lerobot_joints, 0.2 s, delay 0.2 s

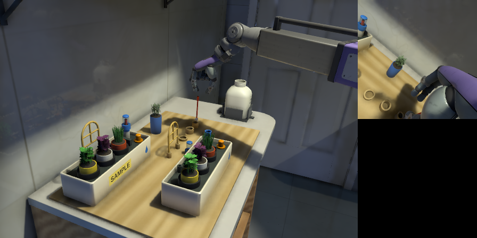R joints 10 93 209 18 -60 -31, 831 -69 180, 0 1 -100, 96 29 0, 27, tips 15 27 122, 24 68 123, 6 68 123, -8 31 78, -18 32 70. Torso joints 645. Camera 230 766 519, 59 -70 -41, -75 -66 3
{"j1.pos": 9.8, "j2.pos": 93.0, "j3.pos": 208.8, "j4.pos": 18.4, "j5.pos": -60.2, "j6.pos": -31.0, "grip.pos": 29, "thumb_x.pos": 15.1, "thumb_y.pos": 26.6, "thumb_z.pos": 122.0, "index_x.pos": 23.8, "index_y.pos": 68.3, "index_z.pos": 122.6, "middle_x.pos": 6.2, "middle_y.pos": 68.3, "middle_z.pos": 122.7, "ring_x.pos": -8.5, "ring_y.pos": 31.4, "ring_z.pos": 78.3, "little_x.pos": -18.1, "little_y.pos": 31.9, "little_z.pos": 70.3, "t1.pos": 645.0}

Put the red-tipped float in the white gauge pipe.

{"j1.pos": 12.9, "j2.pos": 91.8, "j3.pos": 265.4, "j4.pos": 20.0, "j5.pos": -60.0, "j6.pos": -34.9, "grip.pos": 29, "thumb_x.pos": 15.2, "thumb_y.pos": 26.4, "thumb_z.pos": 122.1, "index_x.pos": 23.8, "index_y.pos": 67.7, "index_z.pos": 122.6, "middle_x.pos": 6.1, "middle_y.pos": 68.3, "middle_z.pos": 122.7, "ring_x.pos": -8.6, "ring_y.pos": 30.7, "ring_z.pos": 77.2, "little_x.pos": -17.9, "little_y.pos": 32.0, "little_z.pos": 70.7, "t1.pos": 645.0}
